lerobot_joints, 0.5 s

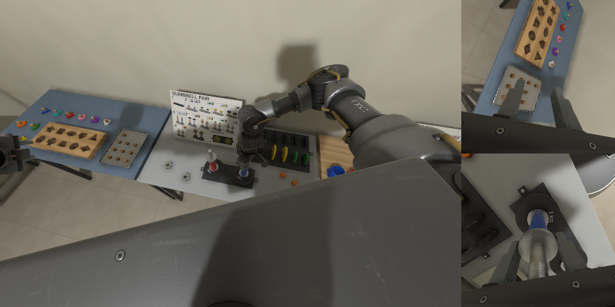R joints 73 22 -110 111 -70 -24 134, 389 -157 193, 0 0 -100, -69 72 0, 51. L joints 79 83 -92 106 -41 -34 1, 538 609 393, 65 28 -71, 76 -25 60, 40. Torso joints 930. Base. Head -14 62. Camera 113 -16 860, 46 -11 -88, -24 -97 0
{"right_j1.pos": 73.4, "right_j2.pos": 22.4, "right_j3.pos": -110.1, "right_j4.pos": 111.2, "right_j5.pos": -70.5, "right_j6.pos": -23.7, "right_j7.pos": 133.9, "right_grip.pos": 47, "left_j1.pos": 78.9, "left_j2.pos": 83.5, "left_j3.pos": -91.8, "left_j4.pos": 106.0, "left_j5.pos": -41.4, "left_j6.pos": -34.2, "left_j7.pos": 0.6, "left_grip.pos": 36, "t1.pos": 929.6, "forward.pos": 0.0, "left.pos": 0.0, "turn_left.pos": 0.0, "pan.pos": -13.8, "tilt.pos": 61.9}

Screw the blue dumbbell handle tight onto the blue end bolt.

{"right_j1.pos": 74.3, "right_j2.pos": 21.9, "right_j3.pos": -111.5, "right_j4.pos": 111.2, "right_j5.pos": -69.2, "right_j6.pos": -23.3, "right_j7.pos": 141.6, "right_grip.pos": 38, "left_j1.pos": 78.8, "left_j2.pos": 83.5, "left_j3.pos": -91.9, "left_j4.pos": 105.9, "left_j5.pos": -41.3, "left_j6.pos": -34.1, "left_j7.pos": 0.5, "left_grip.pos": 36, "t1.pos": 929.8, "forward.pos": 0.1, "left.pos": 0.0, "turn_left.pos": 0.0, "pan.pos": -13.8, "tilt.pos": 61.9}
